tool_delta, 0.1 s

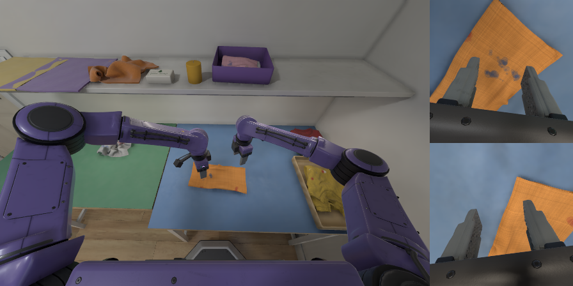R 121 589 400, 0 100 -1, 36 -1 -93, 55. L -63 589 330, 0 100 0, -36 0 93, 55. Base. Head 0 50. Camera 661, 0 77 64, 100 0 0

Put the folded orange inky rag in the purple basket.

R482492500501501477500 L495478500500500476500 B500500500
